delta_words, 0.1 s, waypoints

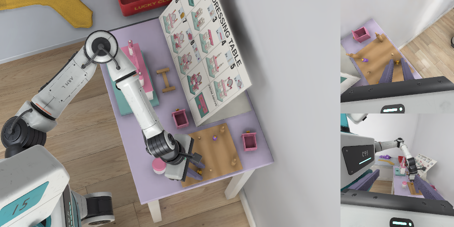R -84 1296 76, -19 17 97, 98 1 20, 128. L 82 1543 325, 44 89 -10, -23 0 -97, 27. Base. Camera 2350, 0 95 32, 100 0 0

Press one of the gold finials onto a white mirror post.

L right 0 tipaway 0 close 27 B500500500
